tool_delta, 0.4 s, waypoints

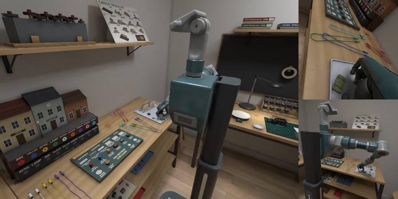R 130 650 1111, -1 100 0, -94 -1 -35, 30, tips 15 16 107, 16 79 108, 7 44 74, -10 40 66, -22 39 59. Base. Camera 680, 1 40 91, 100 -2 0

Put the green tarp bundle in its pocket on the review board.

R500501528501499499501t500499500i500500500m500500500r500500499l500500500 B500500500
